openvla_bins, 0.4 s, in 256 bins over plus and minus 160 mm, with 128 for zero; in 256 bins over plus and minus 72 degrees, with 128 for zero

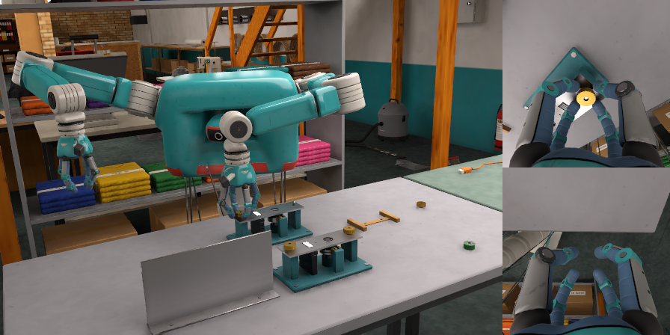R -423 43 1216, 6 96 27, -95 -3 31, 34, tips 0 -24 123, 24 0 123, 0 24 123, -24 0 123. L -26 109 1209, 5 96 28, -90 17 -41, 30, tips 0 22 123, 21 0 123, 0 -22 123, -22 0 123. Camera 522, -5 -96 -28

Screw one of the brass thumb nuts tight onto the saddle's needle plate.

128 128 128 128 128 128 69 128 128 128 128 128 128 128 128 128 128 128 128 128 128 128 124 45 103 60 128 128 128 128 128 128 128 128 128 128 128 128
